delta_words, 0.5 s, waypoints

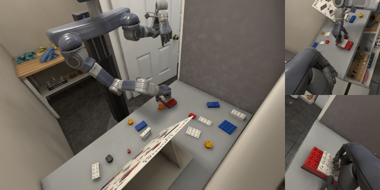R 60 608 616, 14 99 10, 84 -17 52, 21, tips 17 21 106, 17 72 107, 7 43 72, -10 41 63, -21 39 58. L 94 390 912, 0 100 0, -7 0 100, 0, tips 21 -44 80, 17 -48 125, 6 -43 75, -10 -41 66, -23 -38 59. Base. Camera 651, -9 67 73, 99 13 0

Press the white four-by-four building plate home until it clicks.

R left 1 down 1 near 2 tipnear 5 tipleft 8 open 1t500500500i500500500m499500502r500500503l500500502 L right 0t501499500i500500500m500500500r500500500l500500500 B500500500
